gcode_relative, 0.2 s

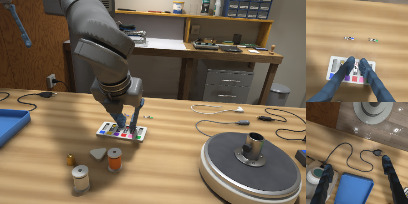R 473 136 176, 0 0 -100, -79 62 0, 124. L 440 577 28, -47 -15 -87, -30 95 0, 13. Camera 824 841 319, -80 -40 -44, -47 88 5

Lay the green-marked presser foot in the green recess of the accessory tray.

T2 G91 G1 X-3.7 Y0.5 Z5.3 A0.0 B0.0 C2.5 S16.6
